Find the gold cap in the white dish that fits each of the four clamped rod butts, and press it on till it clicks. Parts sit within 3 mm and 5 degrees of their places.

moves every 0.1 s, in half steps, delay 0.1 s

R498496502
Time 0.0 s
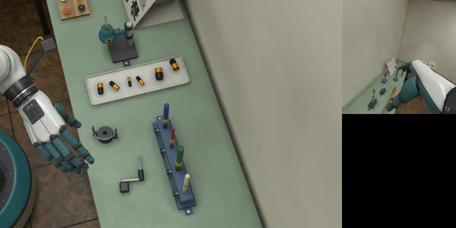C565 R474769361560578482528458414096t515488623i521606624m504606625r487607622l472604602e376759345

Rm500498500
Ri498500500m500481499r500489501l500498501
R499498504i496500500m500456485r500458494l502476507
Ri495500500m502445462r502437467l506446496
Rm502459456r503449447l507439468
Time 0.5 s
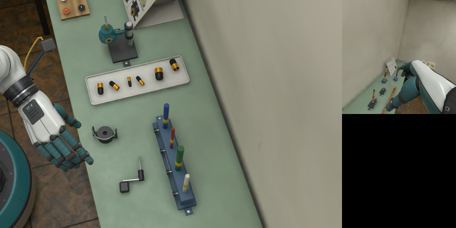C565 R474770361560578482528458414081t515488623i517606624m504561609r488563614l474577609e376759345

Ri498500500m502482469r502476457l505461455
Rl501489465
Rm500499494r500500496l500501484
Rm500500495r500500498l500501494
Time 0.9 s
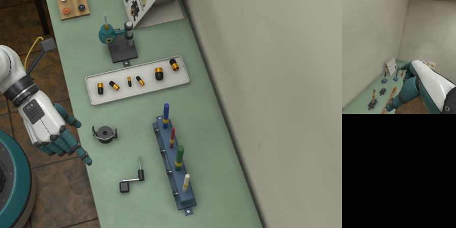C565 R474770361560578482528458414072t515488623i516605624m506543578r490539571l478539563e376759345

Rr500501496l501500497 B502503499
Rr500501496 B509510495
Rr500500498 B517518490
Rr500500499 B525527486
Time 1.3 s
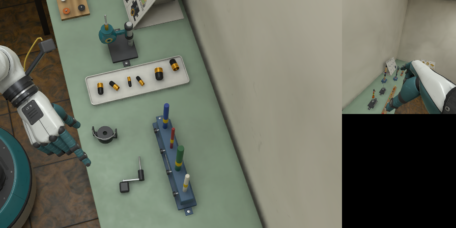C565 R472770363559578481527459413072t515488623i516605624m506544574r490540567l479539560e375758350

B532535483
B538541480
B542544478
B543546477
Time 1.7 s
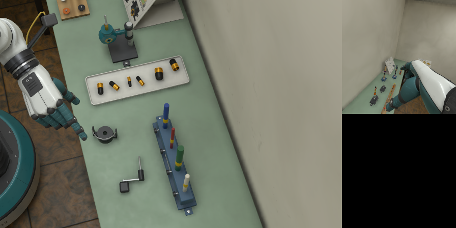C565 R471769379558578477522458412072t515488623i516605624m506544574r490540567l479539560e372758370

B543546477
B541543478
B536538480
B531533483
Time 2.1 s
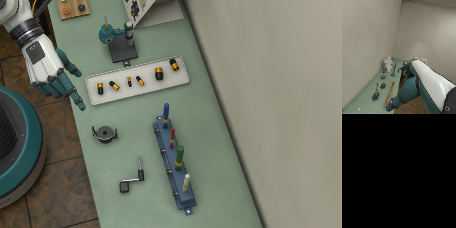C565 R470769395556578473516458411072t515488623i516605624m506544574r490540567l479539560e371759391

B524525487
B516517491
B507508496
hold
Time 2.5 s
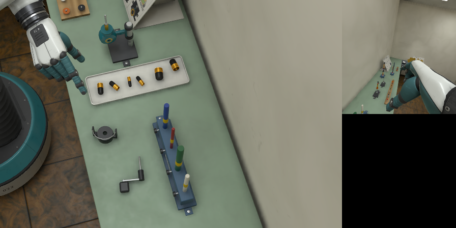C565 R471770401555578472513458410072t515488623i516605624m506544574r490540567l479539560e371760400

hold
hold
hold
hold
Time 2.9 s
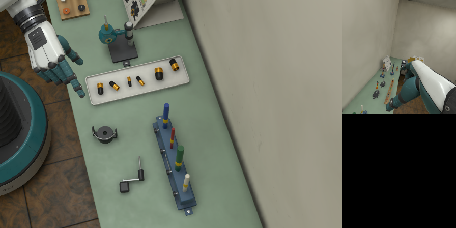C565 R470770400556578472513458410072t515488623i515605624m506544574r490540567l479539560e371759401

hold
hold
hold
hold
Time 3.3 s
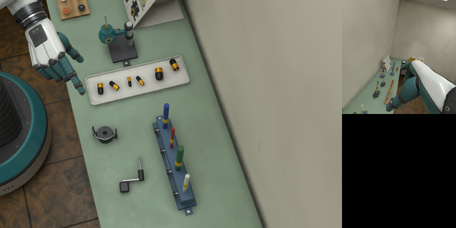C565 R470770401555578472513458410072t515488623i516605624m506544574r490540567l479539560e371759401

hold
R501496506506504499500t500509502i500491502
R509498509514508500500t500512501i500489501
R521512521526510502500t500512501i500487501
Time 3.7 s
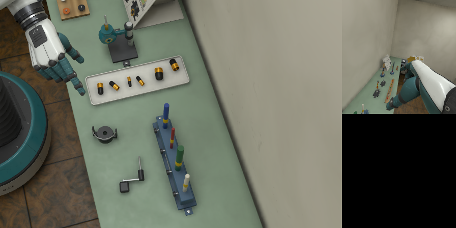C565 R471770401555579474511462408060t515495625i516597626m506544574r490540567l479539560e372757403

R535532536538512502500t500511500i500489500
R545556549546510503500t500511500i500487500
R552574557548508503500t500511500i500488500
R549586560546508503500t500511500i500489500
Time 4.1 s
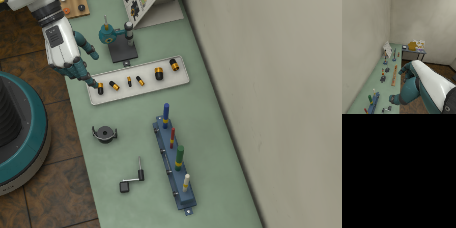C565 R479781411552585495504492400039t515509625i516582625m506544574r490540567l479539560e381755409

R542590559544508505500t500510500i500495500
R536596558545508507500t500508500i500495500
R530596555545508507500t500504499i500492499r500501499l500500499
R522602556545510507500t500501500i500498500
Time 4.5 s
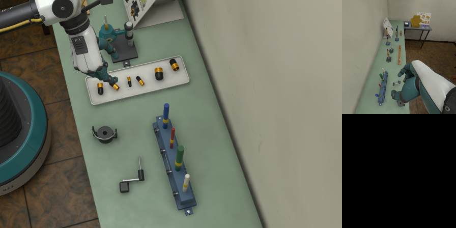C565 R488802424549585520497524403025t515519624i516574625m506544574r490540567l479539560e391759411

R516602553545512507500t500508499i500491499m500500499r500500499
R512604552547514509500t500501500i499502500m500500501
R508604552547516511500t500499500m500500501l500500501
R502606553549518512500m500500501
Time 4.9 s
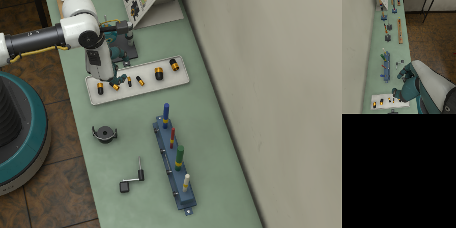C565 R491824436547578542485554417021t515522624i515572625m506543574r490540566l479539559e399769408

R496606554551522512500
R490606553554526514500
R484604550554528516500
R481600548554530516500
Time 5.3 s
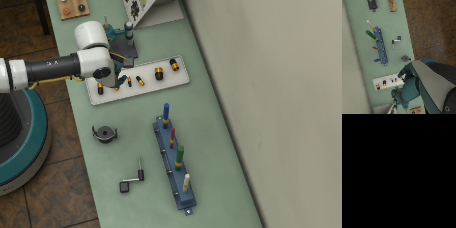C565 R491846447549563560465577447024t515520624i515574625m506543575r490540566l478539560e404782403

R479594547554534516500
R477584543552536516500
R476578539552538516500
R476568535550538518500
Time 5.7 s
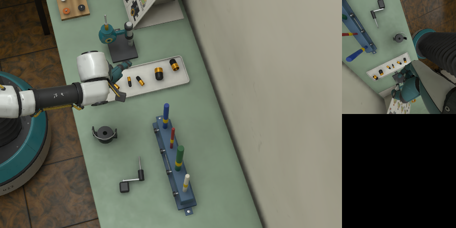C565 R487864456559546566447584490024t515520624i515574625m506543575r490540566l478539560e403799396

R477562533550540518500
R478556527548540517500
R478550523548542515500
R481544521546544515500
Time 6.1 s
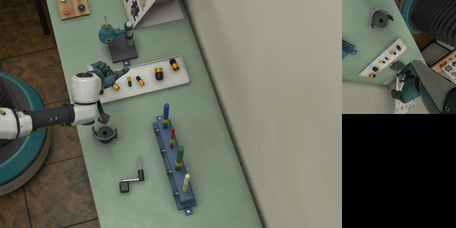C565 R484877461574532560440572535024t515520624i515574625m506543575r490540566l478539560e398817391

R483538520544544517500
R483536516544546517500e459572490
R486534510542546517500e455570493
R487534504540548516500e450580498
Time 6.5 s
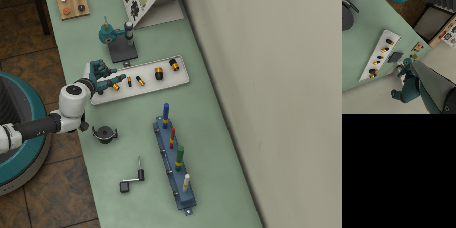C565 R482885464587525541451548573024t515520624i515574625m506543575r490540566l478539560e389833388

R489532504540548516500
R490530502540550516500
R490526500540550516500
R490526498538550518500
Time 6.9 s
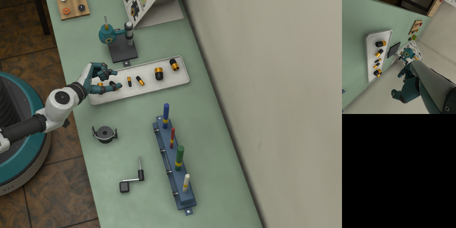C565 R480891463595528516478518596024t515520624i515574625m506543575r490540566l478539560e377852391

R492526501536552518500
R492528501533554519500
R489530504531554521500
R488532510531554523500
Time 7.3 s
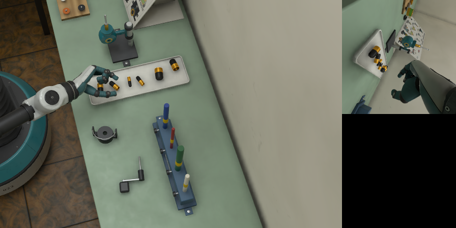C565 R478898461591541489515493599024t515520624i515574625m506543575r490540566l478539560e365870401

R487532516529554525500
R488530526524554530500
R488528539519550535500
R490524555512542538500
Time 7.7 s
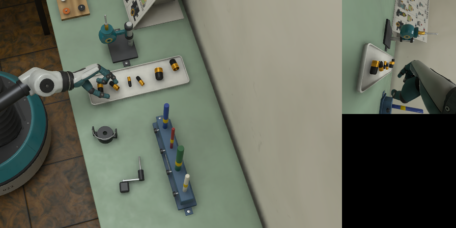C565 R475906465571562467553483583024t515520624i515574625m506543575r490540566l478539560e359889425

R494518564504532539500
R501510559497518532500
R507506544494508525500
R507506523496502516500
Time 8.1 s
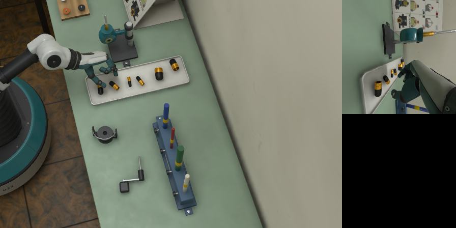C565 R474910476549576457568497574024t515520624i515574625m506543575r490540566l478539560e365895452

R503502507497500506500
R498500500
hold
hold
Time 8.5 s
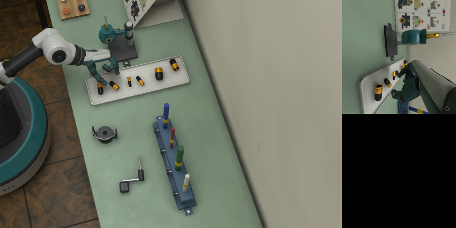C565 R475911477547577456568500574024t515520624i515574625m506543575r490540566l478539560e367895454

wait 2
R498496502
R498494502
hold
R498494502
hold
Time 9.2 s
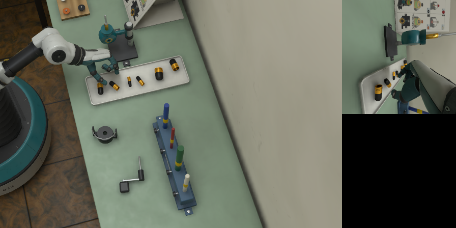C565 R475910477547577456568500574024t515520624i515574625m506543575r490540566l478539560e366895454

hold
hold
R500512498t500505500i500496500
R505526495
R505534493t500505500i500496500
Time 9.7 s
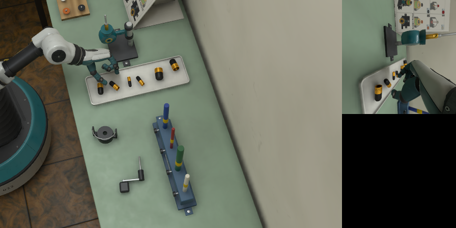C565 R475912477547577456568500574021t515522624i515572625m506543574r490540566l478539560e366895453

R505532493t500504500i500496500
R505528495t500504500i500496500
R503518496t500504500i500496500
R500508498t500504500i500496500
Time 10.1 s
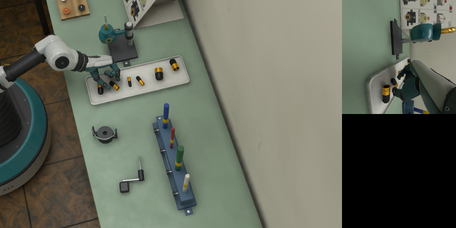C565 R477919475547577456568500573014t515527624i515568625m506543574r490540566l478539560e366895452

Rt500504500i500496500
Rt500504500i500496500
Rt499504500i500495500
Rt499504500i500495500
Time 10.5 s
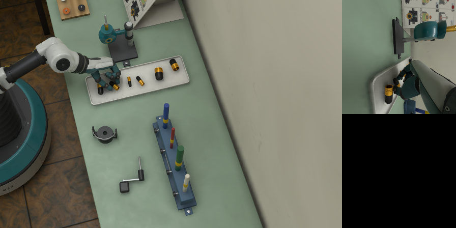C565 R477920475547577456568500574007t515532624i515563625m506543574r490540566l478539560e366895451

Rt500504500i501495500
Rt501503499i501497499l500500499
R500494502t501507497i501492497m500500498r500500498l501501498
R500482500t501512496i501488496m500500497r500500497l501500497
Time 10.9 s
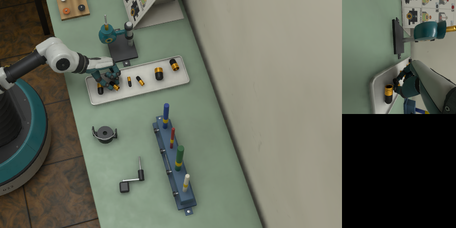C565 R477920475547577456568500574004t515533625i516561626m506543575r490540566l478539559e366895452

R503466496502502498500t501513496m500500497r500500497l501501497
R508444489506504499500i502488496m500500497r500500497
R515426482510508500500m500500497r500500497l501500498
R527408472516516500500m500500497r500500497l500500498
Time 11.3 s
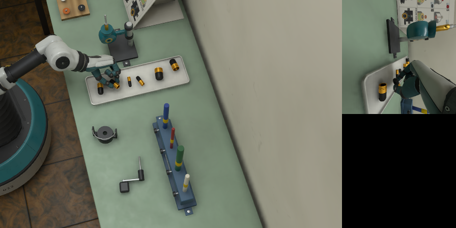C565 R478912473547578458569498572003t515534624i516560625m506544571r490540562l479540556e370894448

R535398459524522502500m500500497r500500497l500500498
R540396449528526500500
R541398444530530501500m500500497r500501497l500501498
R542404440532532501500
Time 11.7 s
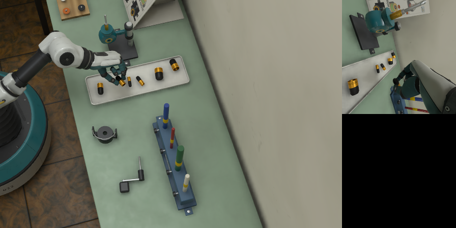C565 R485892464540585465580486559003t515534624i516560625m506544568r490540559l479540554e385885432

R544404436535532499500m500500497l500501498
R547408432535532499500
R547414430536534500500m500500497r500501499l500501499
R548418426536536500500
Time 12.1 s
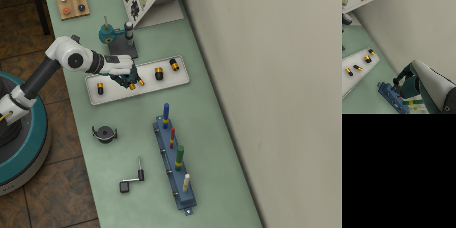C565 R495874451533592478591475534003t515534624i516560625m506544565r490541557l478541552e396865411

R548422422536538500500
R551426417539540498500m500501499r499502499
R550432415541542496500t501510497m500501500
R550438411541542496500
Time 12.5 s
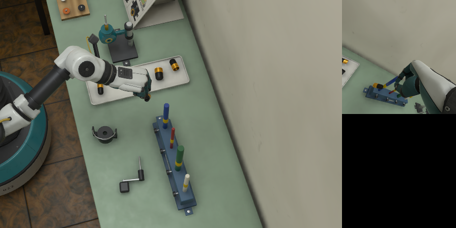C565 R506859434530595496595470500000t516541622i517552623m506545562r490542556l478542551e400845399

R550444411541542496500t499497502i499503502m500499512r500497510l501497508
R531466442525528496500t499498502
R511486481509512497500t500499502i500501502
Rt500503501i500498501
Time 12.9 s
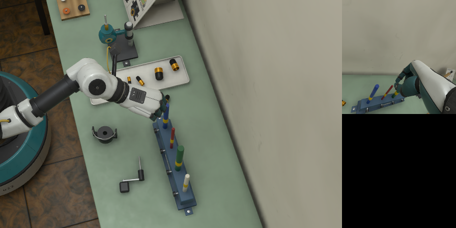C565 R514851420533594511591472470000t515539624i516555625m506543573r490540564l479539558e403840399

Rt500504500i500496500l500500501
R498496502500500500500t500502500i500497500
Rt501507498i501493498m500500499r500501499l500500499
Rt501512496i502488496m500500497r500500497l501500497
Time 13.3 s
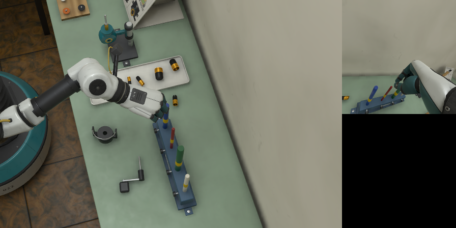C565 R514850420533594511591472470000t515541625i516554626m506544574r490540566l478539560e403841400

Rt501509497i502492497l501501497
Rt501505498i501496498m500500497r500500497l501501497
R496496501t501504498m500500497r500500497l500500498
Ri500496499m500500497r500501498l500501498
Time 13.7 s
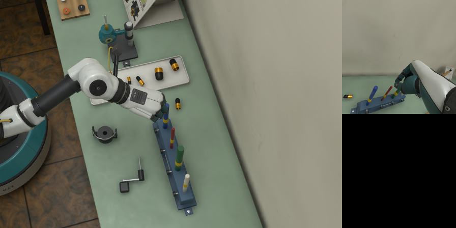C565 R514850420533594511591472470000t515542624i517553626m506544571r490540562l479540556e403841400

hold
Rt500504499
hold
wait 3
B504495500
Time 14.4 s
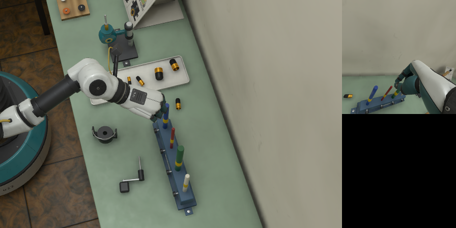C565 R514850420533594511591472470000t515542624i516553626m506544568r490541560l479541555e403841400

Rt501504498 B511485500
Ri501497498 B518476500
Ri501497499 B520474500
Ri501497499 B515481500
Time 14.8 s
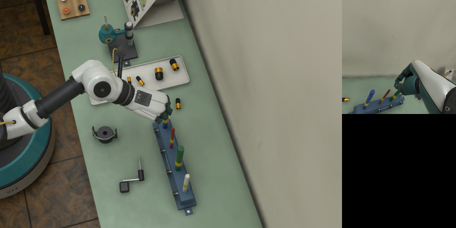C565 R522850416533594511591471470000t515542624i517553625m506544568r490541560l479541555e413841395

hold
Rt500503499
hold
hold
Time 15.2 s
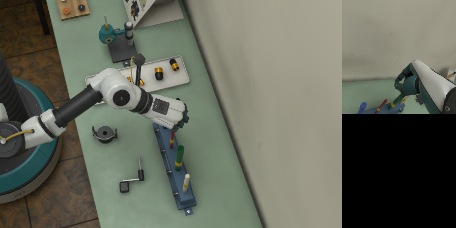C565 R526850415533594510591471470000t515542624i517553626m506544568r490541560l479541555e414839393

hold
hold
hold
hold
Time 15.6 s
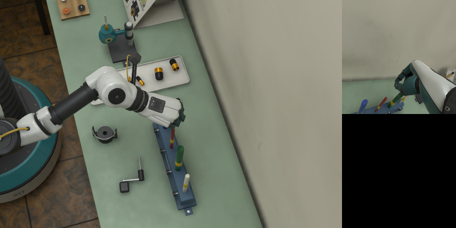C565 R527851414533594511591472470000t515542624i517553626m506544568r490541560l479541555e415841394

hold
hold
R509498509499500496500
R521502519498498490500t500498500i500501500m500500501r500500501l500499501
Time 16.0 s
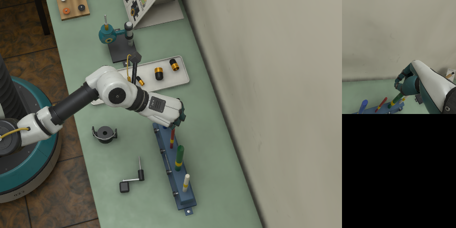C565 R526850415533594510591471470000t515542624i517553626m506544568r490541560l479541555e416843396

R537510538490496484500t500487501i499512501m500500504r500500502l500500502
R544518553479494481500t500478501i498521501m500500506l500500503
R545536574463492488500t500480500i498520500r500500502l500500503
R540548583450492498500r500500502
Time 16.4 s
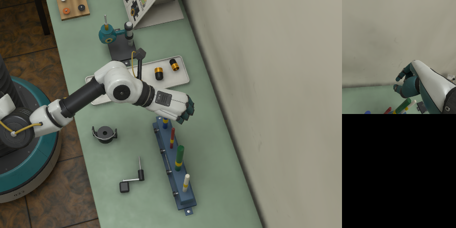C565 R535854423543590502588459477014t515526625i516568627m506544573r490541562l478540557e423859416

R530562592444492510500r500500502
R516574592442492519500t500499500r500500502
R503586585447494526500i500500499r500500502l501499501
R492590576455496530500
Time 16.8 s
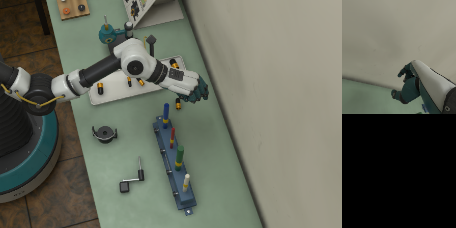C565 R541868440534589470593463498026t515519624i515576626m506544574r490541565l478540558e429866447

R483594570463498531500i500499500
R478596565471498532500t500501500i500499500
R475598557482498528500
R472598550490498525500
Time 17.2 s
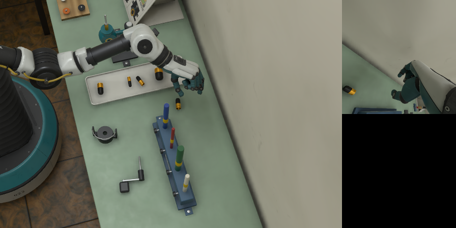C565 R537889453515584449599486506025t515519624i515575625m506544574r490541566l479539559e429866464

R472592540497500518500
R475580531500500512500
R481562517501500508500
R487546508
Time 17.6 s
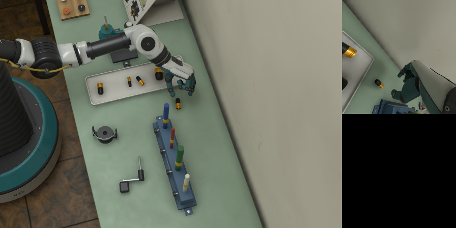C565 R532908461505584446600498507025t515520624i515574625m506544574r490541566l479539559e427867469

R491524503502502502500
R494508499
R498498500
hold
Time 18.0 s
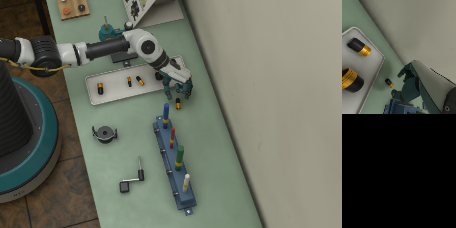C565 R531913461503585447600500506025t515520624i515574625m506544574r490541566l479539559e427867469

hold
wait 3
R496494499
hold
hold
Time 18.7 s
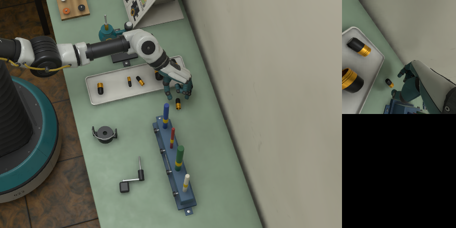C565 R531913461503585447600500506025t515520624i515574625m506544574r490541566l479539559e427867469

hold
R498504500t500504500i500495500
R498516498
R497524495500498498500t500504500
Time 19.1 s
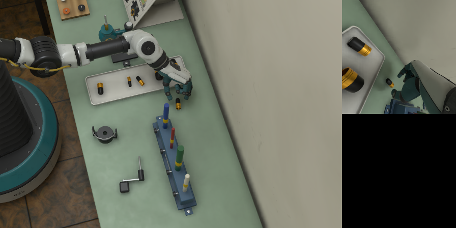C565 R531915461503585447600500506020t515522624i515571625m506544574r490541566l479539559e427867469

R497524493t500504500i500495500
R497522493
R499516496t500504500i500495500
R498508498t500504500i500495500
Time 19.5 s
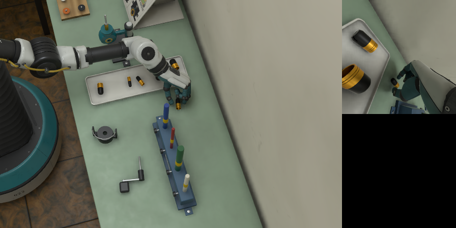C565 R531920460504585447600500507014t515526624i515566625m506544574r490541566l479539559e427867469

Rt500504500i500495500
Rt500504500i500495500
Rt500504500i500495500
Rt500504500i501495500
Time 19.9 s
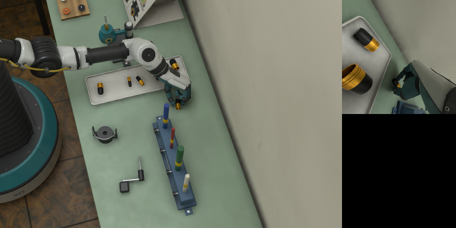C565 R531921459504585447600499507007t515531624i515560626m506544574r490541566l479539559e427867469

Rt499500500i500498500
Rt500504499i501495498m500500499
R496494499t501510497i502490496m500500497r500500497l500500498
R498482500500500502500t502514496i502488496
